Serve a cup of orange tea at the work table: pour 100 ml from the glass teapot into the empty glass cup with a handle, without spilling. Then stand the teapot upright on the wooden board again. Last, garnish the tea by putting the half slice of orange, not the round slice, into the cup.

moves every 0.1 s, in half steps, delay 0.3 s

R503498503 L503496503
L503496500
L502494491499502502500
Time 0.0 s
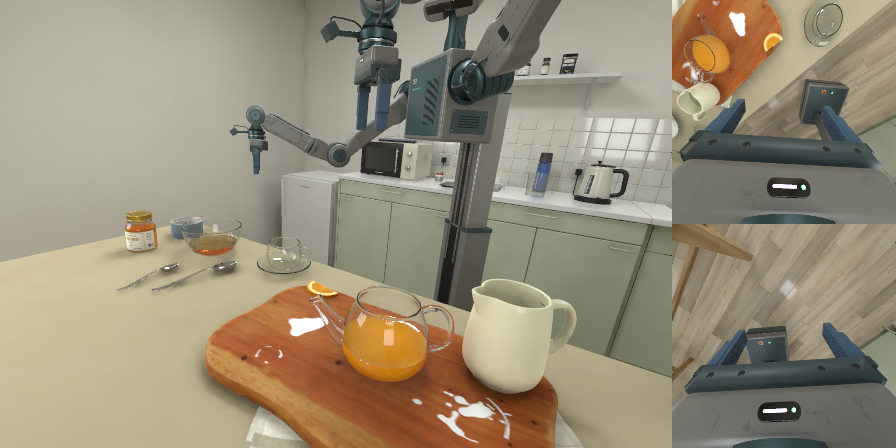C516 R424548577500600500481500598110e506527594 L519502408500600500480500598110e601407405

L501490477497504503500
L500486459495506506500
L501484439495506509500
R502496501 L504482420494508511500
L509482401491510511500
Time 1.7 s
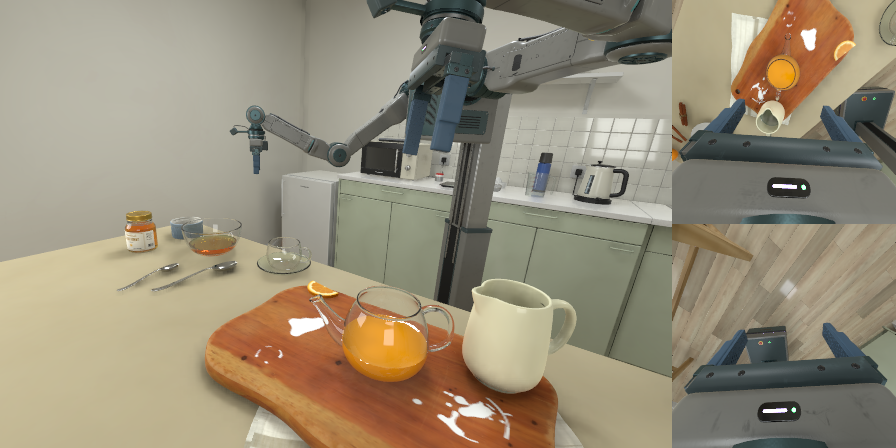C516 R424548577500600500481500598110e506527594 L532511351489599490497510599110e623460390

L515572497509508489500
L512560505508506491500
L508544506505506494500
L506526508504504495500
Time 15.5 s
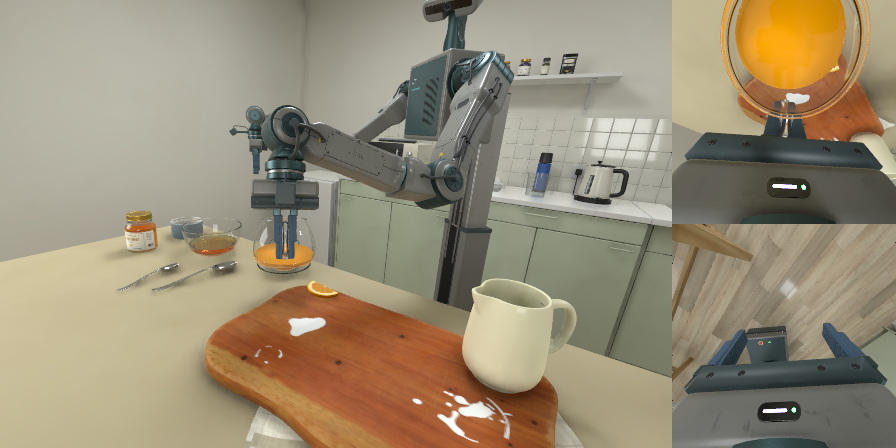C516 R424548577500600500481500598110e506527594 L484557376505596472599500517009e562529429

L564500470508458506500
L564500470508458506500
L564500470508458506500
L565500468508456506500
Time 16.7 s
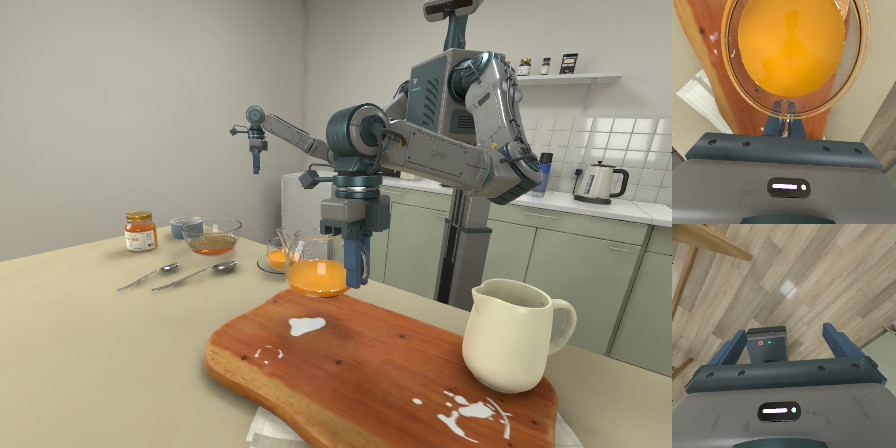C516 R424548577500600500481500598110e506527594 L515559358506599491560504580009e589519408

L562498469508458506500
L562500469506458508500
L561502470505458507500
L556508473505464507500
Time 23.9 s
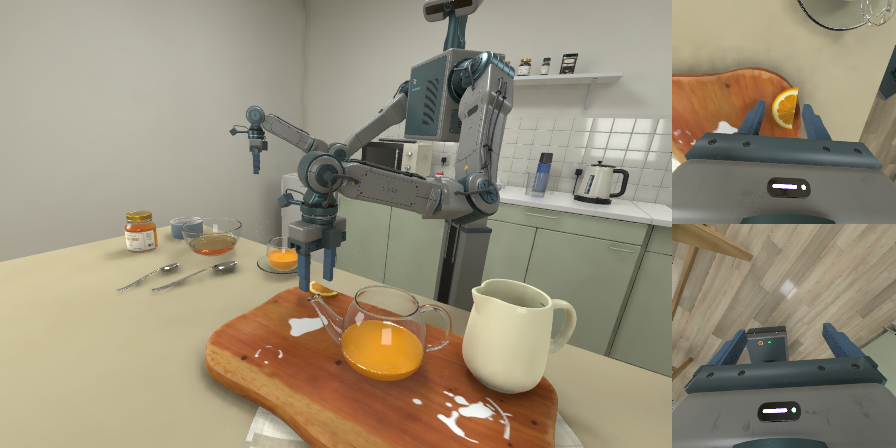C516 R424548577500600500481500598110e506527594 L497577392500600500567500574054e581536425

hold
L500496503500500500476
hold
hold
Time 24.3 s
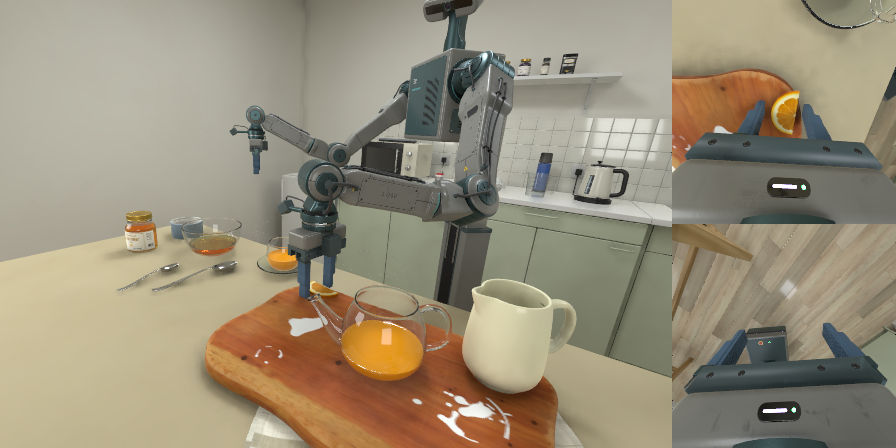C516 R424548577500600500481500598110e506527594 L497580392500600500567500574054e581537426

hold
hold
hold
hold
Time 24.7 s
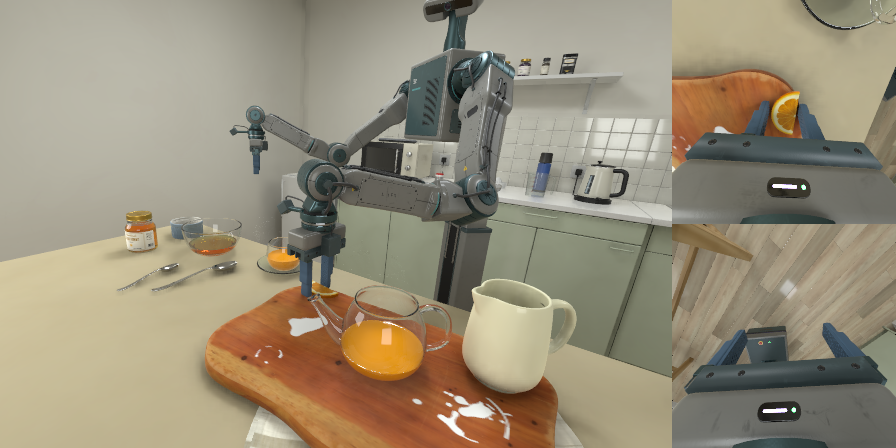C516 R424548577500600500481500598110e506527594 L497580392500600500567500574034e581537426

hold
hold
hold
L503498500
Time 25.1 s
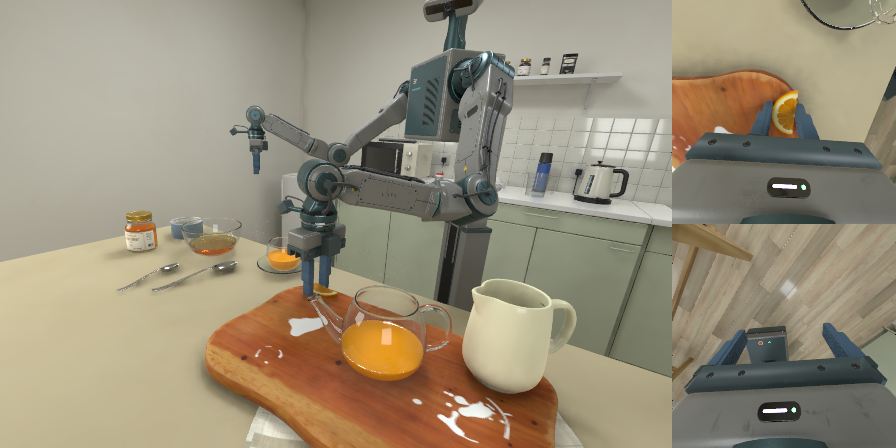C516 R424548577500600500481500598110e506527594 L497580392500600500567500574032e581537427

hold
hold
hold
L502482501
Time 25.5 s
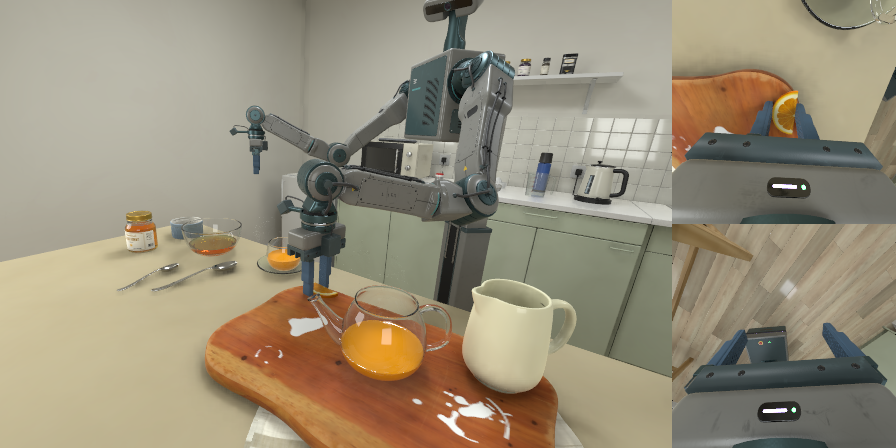C516 R424548577500600500481500598110e506527594 L497580392500600500567500574032e581537426

L502462501
L500432503500500503500
L499412507502500504500
L494410516506500508500
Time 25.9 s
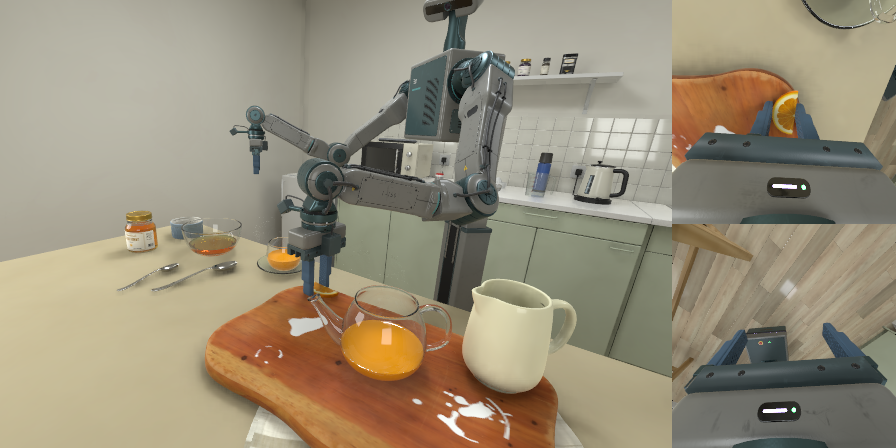C516 R424548577500600500481500598110e506527594 L497579392500600500567500574032e581536426

L487424531513498513500
L477450546519496521500
L470472558524496530500
L466484563527496533500
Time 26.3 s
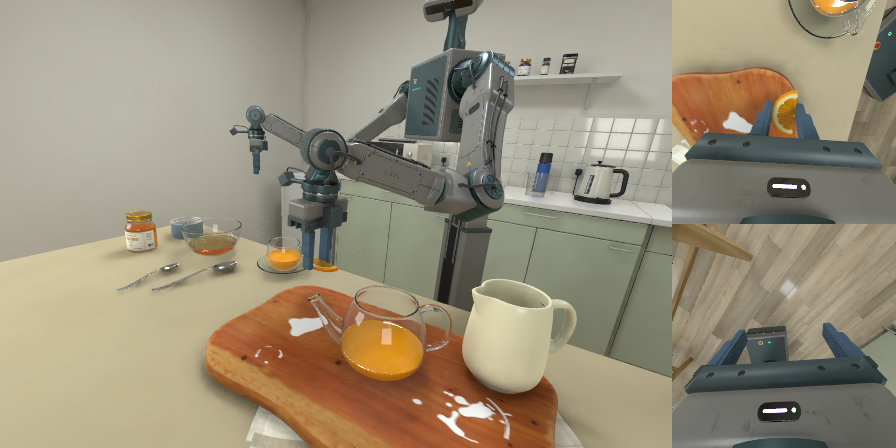C516 R424548577500600500481500598110e506527594 L496565393497600502567500575032e581533422

L466486566529494534500
L465486567530494535500
L465486567530494535500
L464486566530494535500
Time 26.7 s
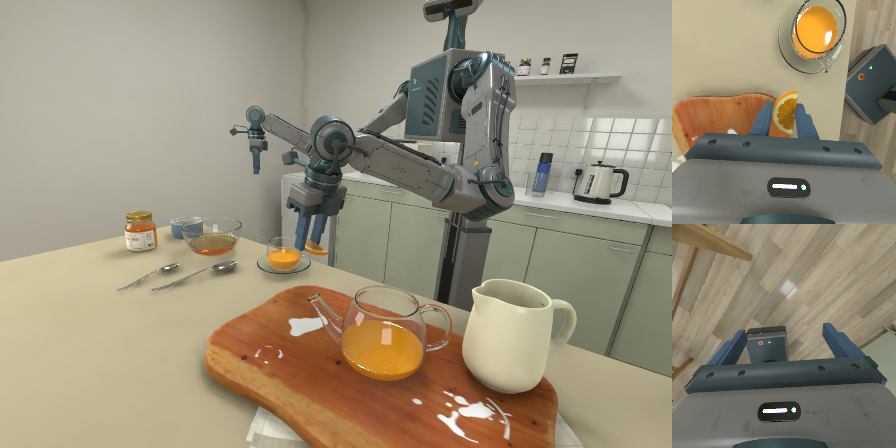C516 R424548577500600500481500598110e506527594 L490560403479596516565502576032e585532420

L464484566530494535500
L464484566529494537500
L466484566528494536500
L469484560527494533500
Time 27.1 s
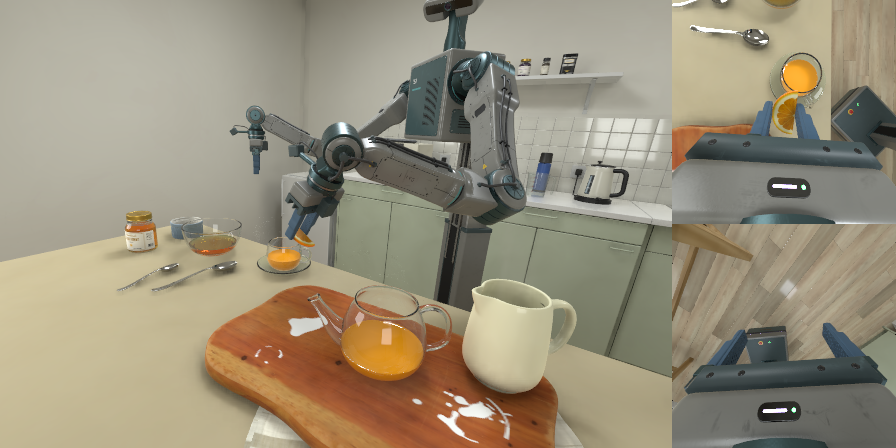C516 R424548577500600500481500598110e506527594 L484558414458585531561501579032e591533420

L474484554524496530500
L478486542519496524500
L486490530514498517500
L493494518
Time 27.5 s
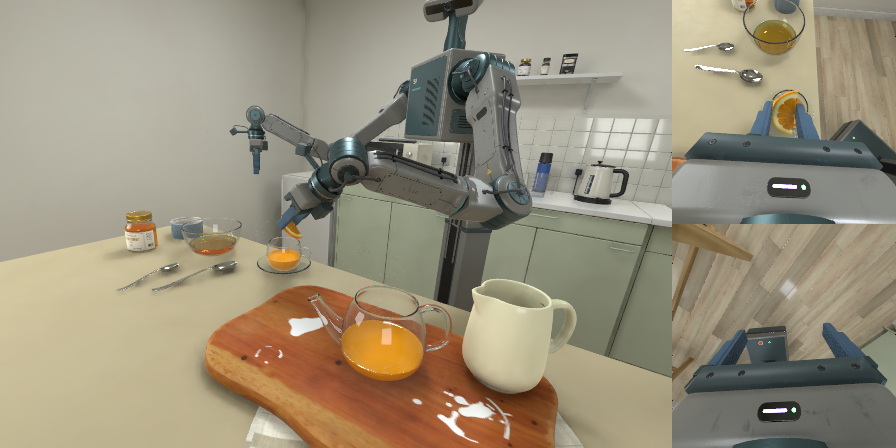C516 R424548577500600500481500598110e506527594 L477555425440568542558501581032e596536422

hold
hold
hold
L503512503
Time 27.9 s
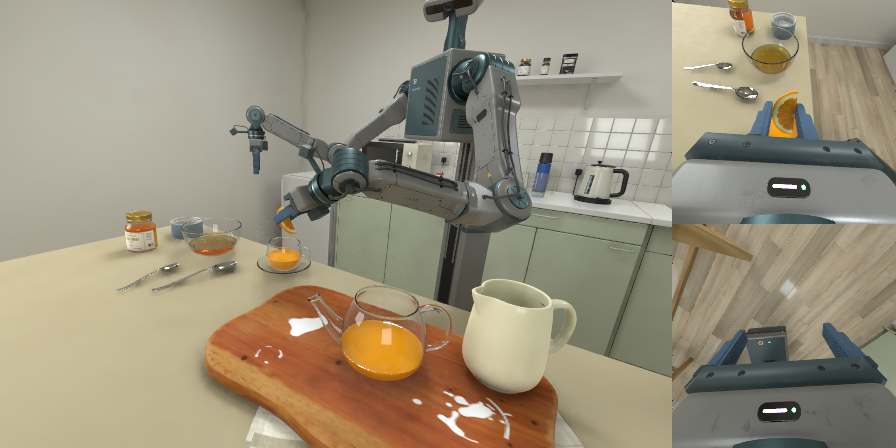C516 R424548577500600500481500598110e506527594 L474554430434559546557500582032e598539424

L503530505
L504548508
L504554508
L503550505
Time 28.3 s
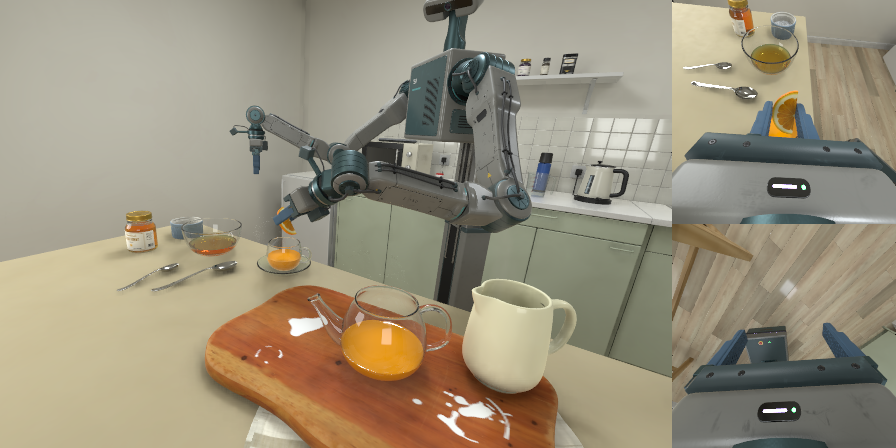C516 R424548577500600500481500598110e506527594 L474556430434559547557500582032e598539424

L503538503
L503520503
hold
hold
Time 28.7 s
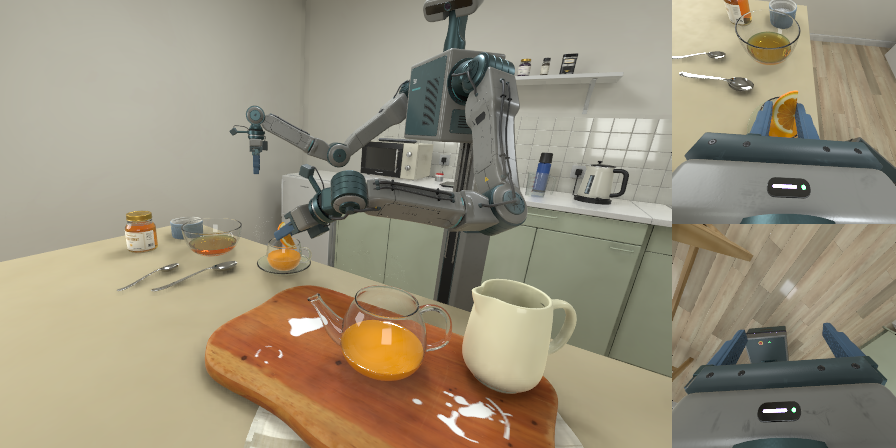C516 R424548577500600500481500598110e506527594 L474565431434558547557500582032e598542428

hold
L500498503500500500511
hold
hold
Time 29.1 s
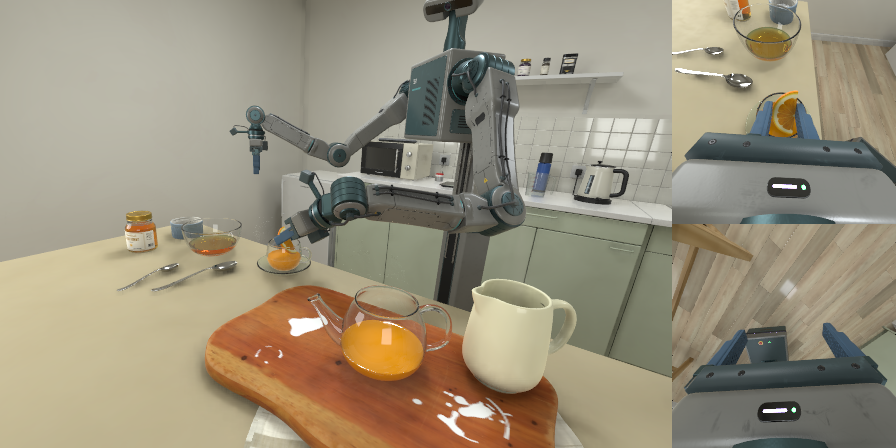C516 R424548577500600500481500598110e506527594 L475567431434559547557500582032e599543429

hold
hold
hold
L504492501
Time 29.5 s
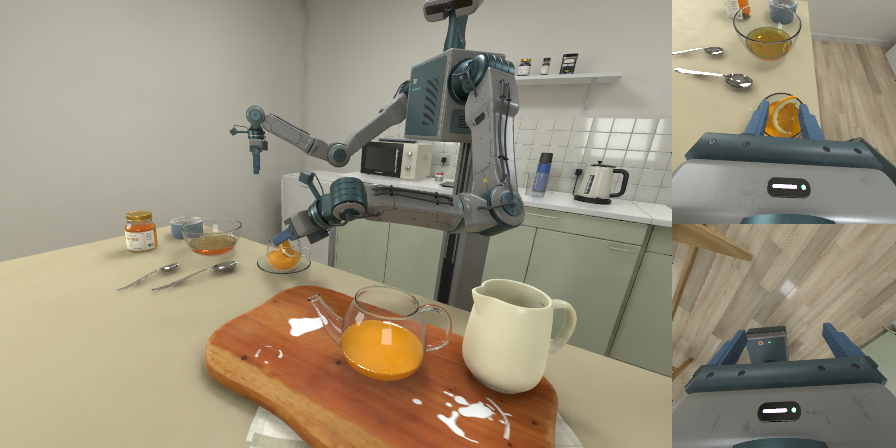C516 R424548577500600500481500598110e506527594 L474568431434559547557500582043e598543429

L507480498
L512462495499500502503
L522436489
L530412483500500500513
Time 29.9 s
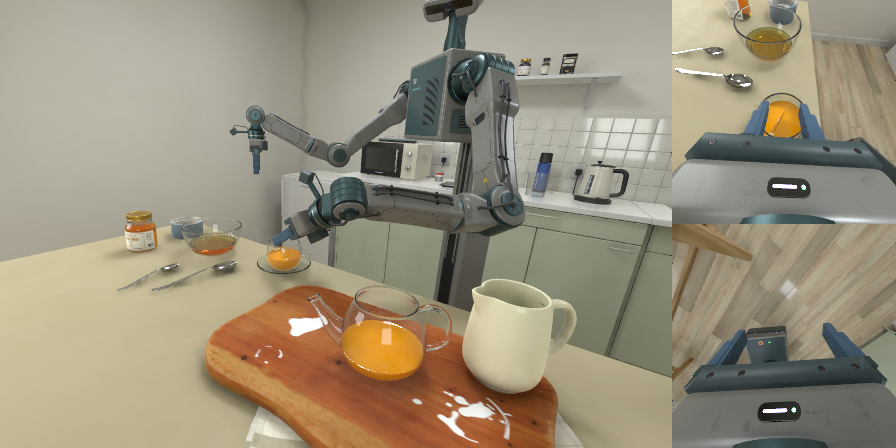C516 R424548577500600500481500598110e506527594 L474567431434558547557500582043e598543429

L533396478500500500500
L532398480500500500505
L527416486
L519440492
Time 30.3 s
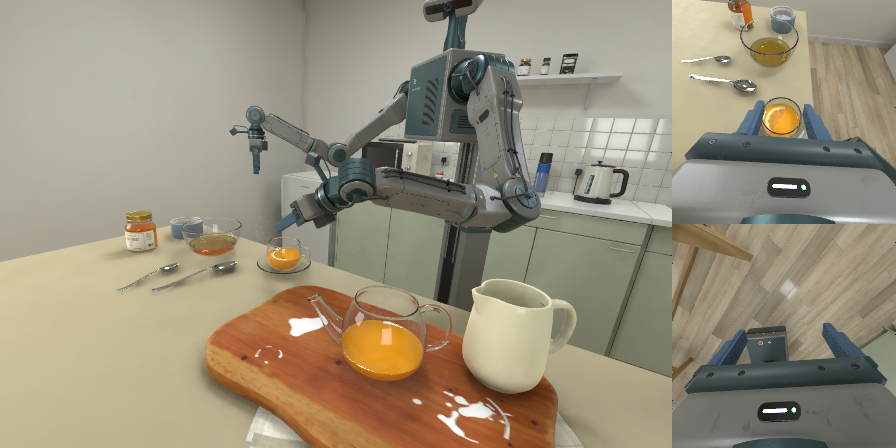C516 R424548577500600500481500598110e506527594 L478556428433559546557500582056e602538423

L511466496
hold
hold
hold
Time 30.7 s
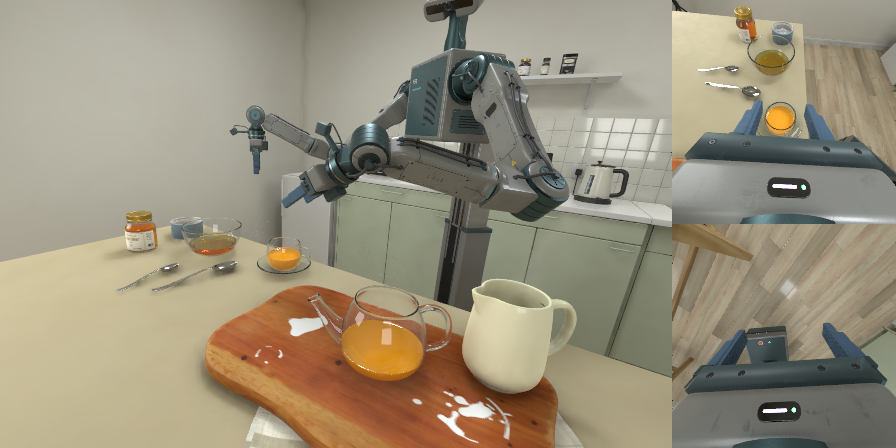C516 R424548577500600500481500598110e506527594 L483542425433559546557500582060e607528413

hold
R503498503
hold
hold
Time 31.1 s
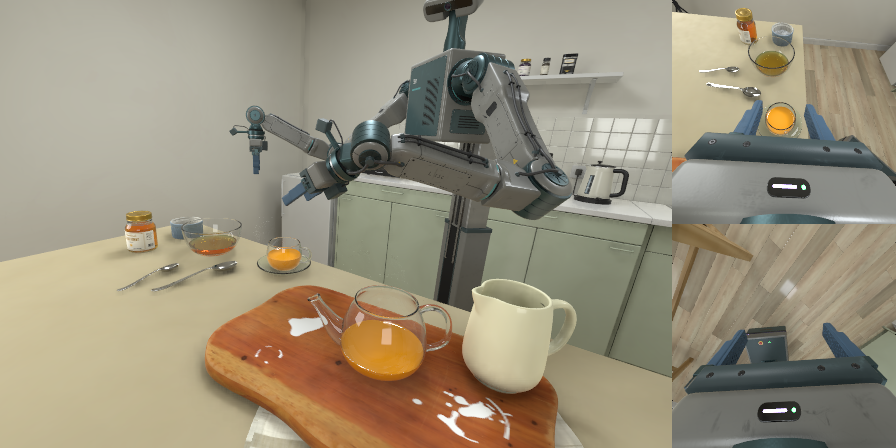C516 R424548577500600500481500598110e506527594 L483541425433558546557500582060e608527412

hold
hold
hold
hold
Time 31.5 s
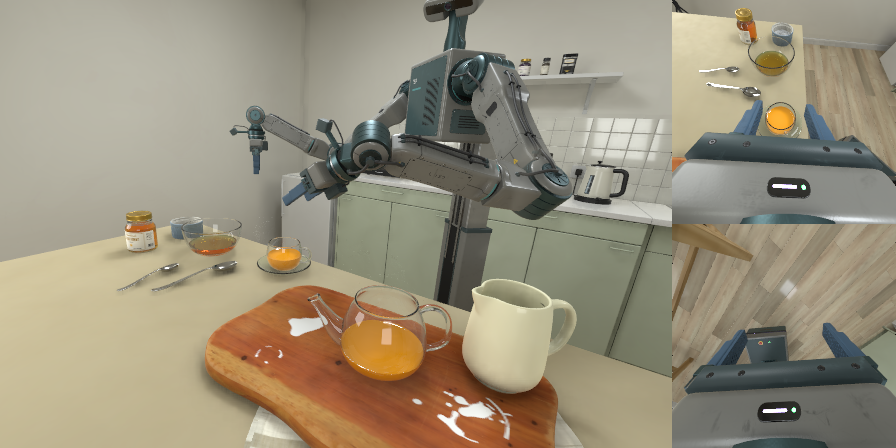C516 R424548577500600500481500598110e506527594 L483541425433558546557500582060e608527412

hold
hold
hold
hold
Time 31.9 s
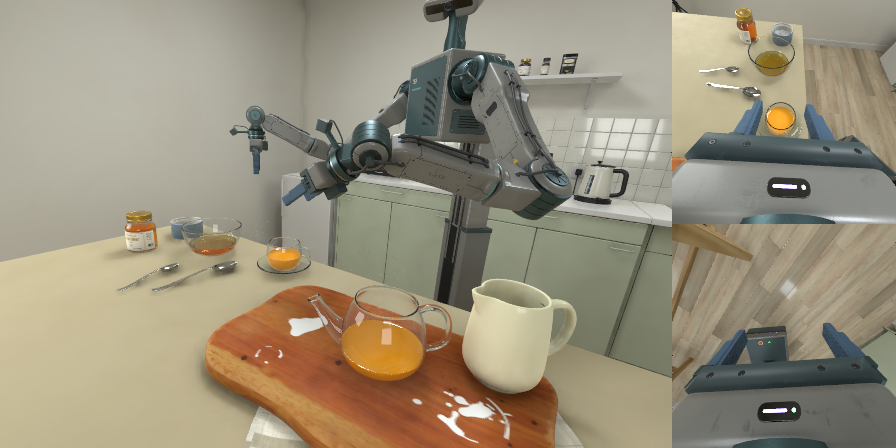C516 R424548577500600500481500598110e506527594 L483541425433558546557500582060e608527412

hold
hold
hold
hold
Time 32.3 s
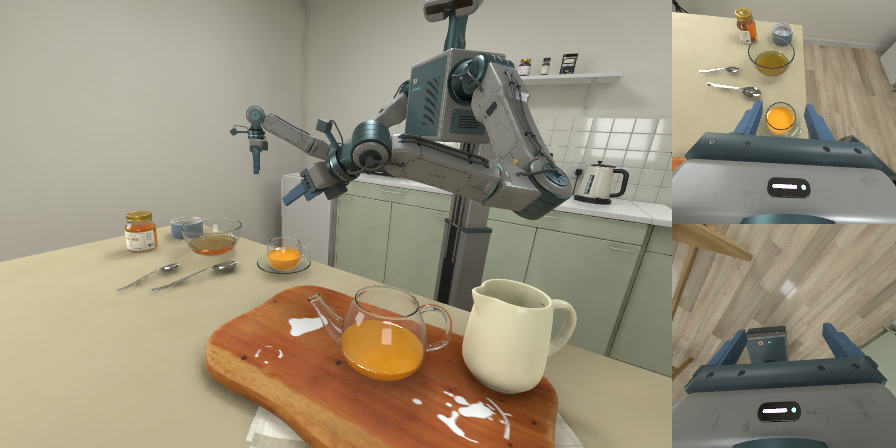C516 R424548577500600500481500598110e506527594 L483541425433558546557500582060e608527412

done
